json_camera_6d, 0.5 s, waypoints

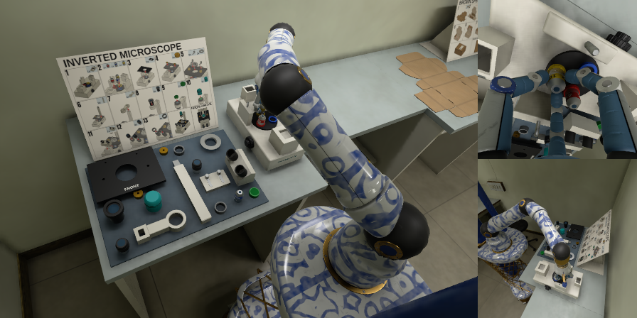R 81 -179 982, -14 61 78, 40 76 -52, 26, tips 0 -21 146, 18 10 146, -19 10 146. Base. Camera 754, 14 -61 -78
{"arm": {"position": [0.081, -0.179, 0.982], "rotation": [0.907, -0.238, 0.347, 0.398, 0.755, -0.521], "gripper": 0.026, "thumb": [0.000, -0.021, 0.146], "index": [0.018, 0.010, 0.146], "middle": [-0.019, 0.010, 0.146]}, "base": [0.000, 0.000, 0.000]}

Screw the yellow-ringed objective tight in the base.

{"arm": {"position": [0.081, -0.180, 0.981], "rotation": [0.740, -0.460, 0.490, 0.658, 0.644, -0.389], "gripper": 0.032, "thumb": [0.000, -0.024, 0.146], "index": [0.020, 0.011, 0.146], "middle": [-0.021, 0.011, 0.146]}, "base": [0.000, 0.000, 0.000]}
